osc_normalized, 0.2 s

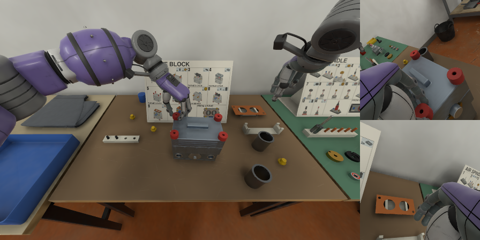R 532 -323 1043, 0 0 -100, 84 -54 0, 38, tips 15 20 124, 24 73 125, 6 73 125, -10 40 66. L 502 13 975, -3 0 -100, 37 93 -1, 18, tips 16 -29 124, 25 -63 126, 5 -62 125, -10 -43 56. Base. Head 0 45. Camera 183 0 1265, 71 0 -71, 0 -100 0

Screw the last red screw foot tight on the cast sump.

[0.000, 0.000, 0.000, 0.000, 0.000, 0.000, 0.20, 0.000, 0.000, 0.000, 0.000, 0.000, 0.000, 0.000, 0.000, 0.000, 0.000, 0.000, 0.000, 0.005, 0.000, 0.000, -0.008, -0.003, -0.498, 0.93, 0.000, 0.000, 0.000, 0.000, 0.000, 0.000, 0.000, 0.000, 0.000, 0.000, 0.000, 0.000, 0.000, 0.000, 0.000, 0.000, 0.000]
